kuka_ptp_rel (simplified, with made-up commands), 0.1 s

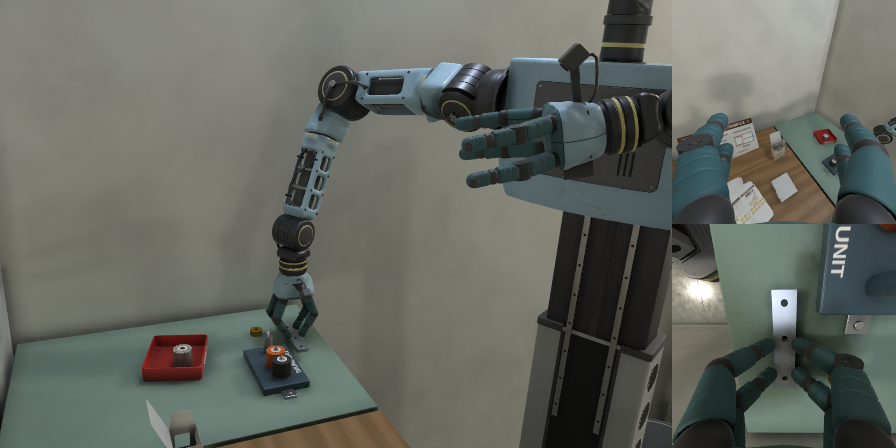R joints -33 93 -33 93 89 -24 28, 216 -532 20, 0 0 -100, 91 -42 0, 16, tips 18 -16 131, 19 16 131, -19 16 131, -19 -16 131. L joints 38 33 -33 138 -130 58 -72, 439 -23 512, 54 -81 -22, -83 -56 3, 112, tips 19 66 131, 19 -66 131, -19 -66 131, -19 66 131. Torso joints 845. Camera 1020 292 620, -72 -63 -30, -67 74 4

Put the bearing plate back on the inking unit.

R: PTP_REL {A1 0.05, A2 -0.16, A3 0.07, A4 -0.12, A5 0.00, A6 -0.13, A7 -0.13}
R: GRIP(16.1)
L: PTP_REL {A1 0.08, A2 -0.09, A3 -0.08, A4 -0.06, A5 -0.07, A6 0.05, A7 0.02}
